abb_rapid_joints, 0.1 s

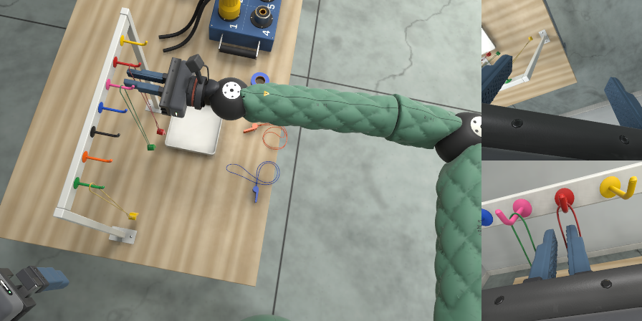R joints 71 62 -75 105 -10 -6 -90, 918 -283 1222, 81 58 1, 58 -81 0, 13. L joints 127 34 -95 105 -56 97 -108, 641 48 1462, 0 0 -100, 0 100 0, 110. Torso joints 761. Camera 528 -153 1926, 15 -24 -96, -69 -72 7
T_ROB_R: MoveAbsJ [71.3,62.5,-75.0,105.2,-9.5,-5.8,-89.6], vmax, fine, tool0;
T_ROB_R: g_MoveTo 13.0;
T_ROB_L: MoveAbsJ [127.4,33.6,-95.1,105.1,-56.2,96.9,-107.7], vmax, fine, tool0;
T_ROB_L: g_MoveTo 110.0;
Set_torso [761.0];

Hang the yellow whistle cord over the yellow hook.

T_ROB_R: MoveAbsJ [71.6,63.7,-75.5,106.4,-9.5,-5.9,-89.5], vmax, fine, tool0;
